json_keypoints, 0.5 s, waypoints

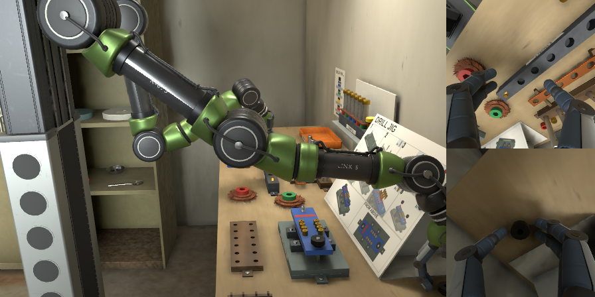R 765 -349 19, 0 0 -100, -85 53 0, 46, tips 0 -32 145, 12 31 146, -12 31 147. L 482 297 101, 0 0 -100, 77 64 0, 78, tips 0 48 146, 12 -47 147, -12 -47 147. Base. Camera 322 -1037 531, 2 96 -29, 100 -3 -4
{"right": {"points": [764.8, -348.9, 139.0, 793.2, -366.1, 19.0, 737.3, -331.2, 18.9], "thumb": [0.0, -31.8, 145.5], "index": [11.5, 31.1, 146.4], "middle": [-11.5, 31.1, 146.8]}, "left": {"points": [481.3, 297.0, 220.8, 519.6, 328.2, 100.9, 444.1, 265.4, 100.7], "thumb": [0.0, 48.1, 145.7], "index": [11.5, -47.3, 146.6], "middle": [-11.5, -47.1, 146.5]}, "base": [0.0, 0.0, 0.000]}

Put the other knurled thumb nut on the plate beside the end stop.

{"right": {"points": [764.9, -347.9, 139.1, 786.9, -362.0, 19.2, 743.7, -335.1, 19.0], "thumb": [0.0, -23.9, 145.5], "index": [11.5, 23.4, 146.4], "middle": [-11.5, 21.9, 146.8]}, "left": {"points": [481.0, 297.0, 221.1, 519.3, 327.6, 101.1, 443.3, 265.5, 101.1], "thumb": [0.0, 48.0, 145.8], "middle": [-11.5, -47.5, 146.5]}, "base": [0.1, 0.0, 0.000]}
